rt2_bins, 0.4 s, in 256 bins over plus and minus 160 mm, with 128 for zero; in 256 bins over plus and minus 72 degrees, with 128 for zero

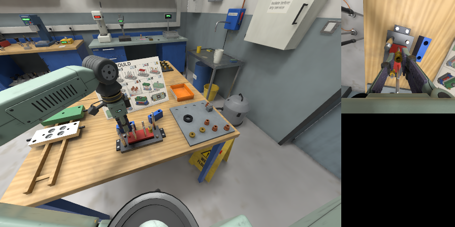R 605 51 122, 0 0 -100, 97 23 0, 17. Base. Camera 235 -28 495, 69 -24 -68, -33 -94 0

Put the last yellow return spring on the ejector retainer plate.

0 128 130 115 129 128 128 231 128 128 128
